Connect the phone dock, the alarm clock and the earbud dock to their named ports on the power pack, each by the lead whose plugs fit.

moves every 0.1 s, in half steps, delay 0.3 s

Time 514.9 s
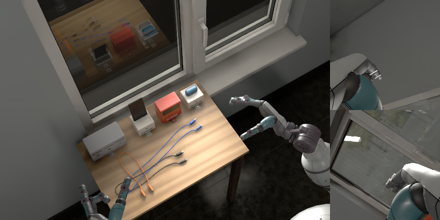C562 R539887439402496482482493598119t521486652i530630654m506630655e655983380 L430835361495501600597478505086t521514652i522371653m508444601e434933269

Ri499500500m500494500
Ri496500500m500465495
Ri494500499m501435470
Ri493500499m502437449
Rm503462447
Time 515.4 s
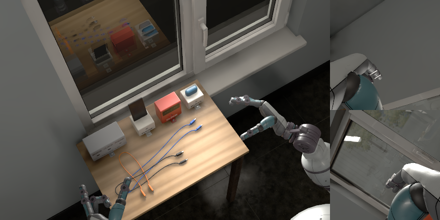C562 R539887439402496482482493598119t521486652i530630654m506629654e655983380 L430835361495501600597478505085t521514652i522370653m508445593e434933269

Rm502487467
hold
Rm500499496
Rt500501500i500495502 Lt500499500i500505501
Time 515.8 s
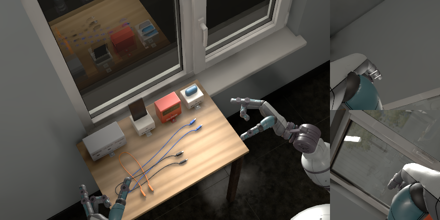C562 R539887439402496482482493598087t521486652i522629653m508558607e655983380 L430835361495501600597478505085t521514652i522370653m508445593e434933269

R498498506500498497500t500504501i500489502 L495504509497496500500t500496501i500511502
R496496512497494495500t500507502i500486502 L490510523494492501500t500493502i500514502
R492494527492486488500t500509501i500487500 L481520546490486503500t500491501i500513501
R489492540489480481500t500511501i500490500 L473532570485478506500t500489500i500511500
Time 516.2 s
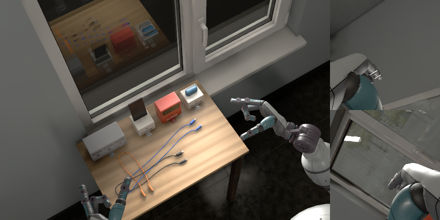C562 R539887439402496482482493598085t521487652i522629653m508555594e655983380 L430835361495501600597478505085t521514652i522372653m508445593e434933269

R490486545489476479500t500511500i500490500 L470538583483474509500t500489500i500511500
R491484547489474476500t500510499i500489500 L472542587481474511500t500490500i500511500
R496476540490474474500t500509500i500489500 L477546584479478514500t500490500i500511500e491476547
R504468534490474474500t500510500i500489500 L482550580478480515500t500489500i500511500e494482543
